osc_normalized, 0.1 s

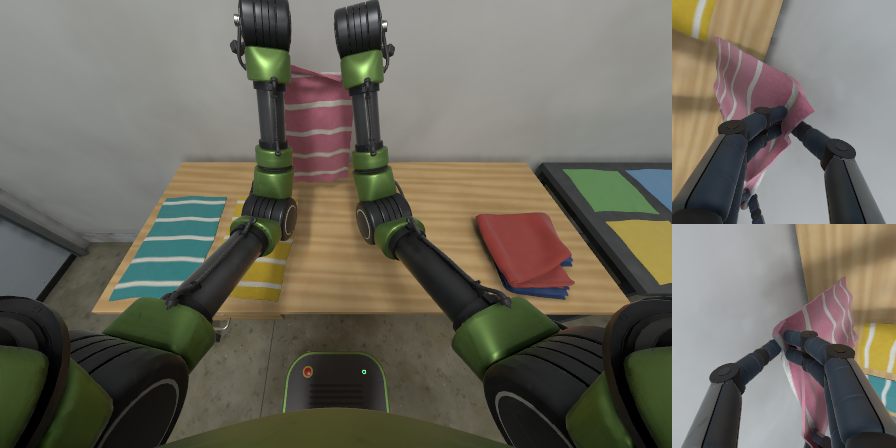R 790 -39 1276, 61 5 -79, -78 18 -59, 2, tips 0 -11 146, 12 8 147, -12 8 146. L 775 145 1290, 61 4 -79, 75 30 60, 0, tips 0 9 146, 12 -5 147, -12 -8 148. Base. Head 0 54. Camera 109 1 1534, 58 0 -82, 0 -100 0

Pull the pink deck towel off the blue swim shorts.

[0.000, 0.000, 0.000, 0.000, 0.000, 0.000, 1.00, 0.000, 0.000, 0.000, 0.000, 0.000, 0.000, 0.000, 0.000, 0.000, 0.002, -0.001, 0.001, 0.000, 0.000, 0.000, 0.99, 0.000, 0.000, 0.000, 0.000, 0.000, 0.000, 0.000, 0.000, 0.000, 0.000, 0.000, 0.000, 0.000, 0.000]
